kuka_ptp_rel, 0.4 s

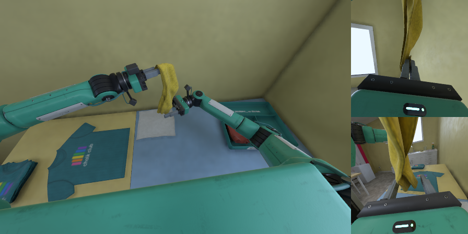R joints 42 31 -53 89 138 -65 95, 532 -5 266, -32 95 0, 95 32 0, 61. L joints 78 48 -81 121 -125 0 -152, 551 -9 483, 31 -95 7, 95 31 0, 4. Torso joints 702. Base. Head -8 52. Camera 130 -10 726, 61 -9 -79, -14 -99 0

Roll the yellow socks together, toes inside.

R: PTP_REL {A1 0.09, A2 -0.11, A3 -0.03, A4 -0.23, A5 0.06, A6 -0.27, A7 -0.03}
R: GRIP(46.5)
L: GRIP(0.2)
